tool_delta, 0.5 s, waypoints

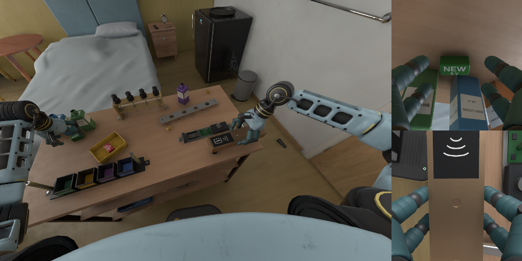R 184 470 300, -36 93 -12, -32 0 95, 52, tips 19 -34 130, 19 34 131, -19 33 131, -19 -34 131. L -573 498 319, -20 95 24, -81 -2 -58, 61, tips 19 39 131, 19 -39 131, -19 -39 131, -19 39 131. Base. Camera 568, 0 82 57, 100 0 0

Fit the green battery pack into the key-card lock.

R500500500500500500485t500521495i499467489m499467489r499533490 L500497551503520499501t500500500i500500500m500500500r500500500 B500500500
